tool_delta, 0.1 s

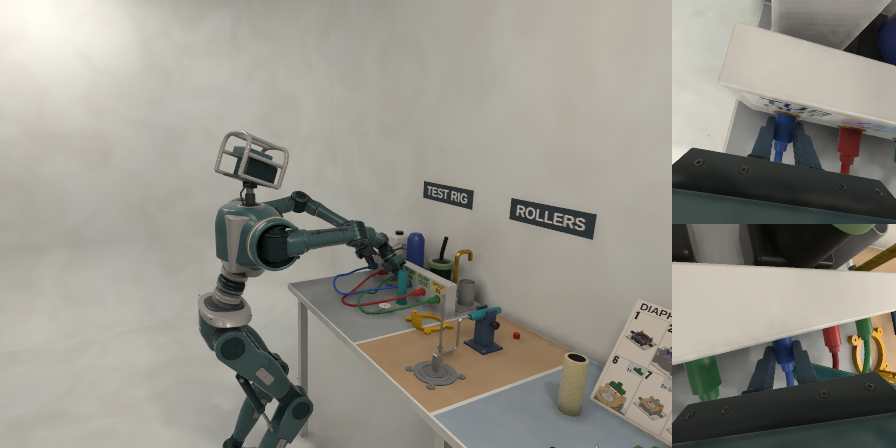R 302 661 1731, 51 82 -26, 39 -49 -78, 24. L 184 666 1969, 42 88 22, 46 0 -89, 25. Base. Camera 718, 0 23 97, 100 -1 0

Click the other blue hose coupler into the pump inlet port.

R499500498500500500477 L499499498500500500475 B500500500
